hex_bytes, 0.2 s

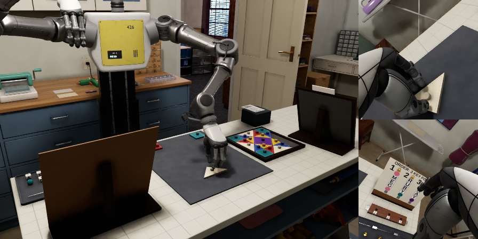R -338 105 1021, 0 100 0, 39 0 -92, 104, tips 9 -10 133, 25 112 135, 7 113 135, -11 113 131. L 131 555 1002, 0 100 0, -47 0 88, 24, tips 15 -30 134, 25 -71 136, 7 -71 135, -11 -44 71. Base. Camera 1423, 0 35 94, 100 0 0

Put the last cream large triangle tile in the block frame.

8008008008008008000008008008008008008008008008008008008008027F982D800800800C638027EF8007FC818805800815800800800800800800800
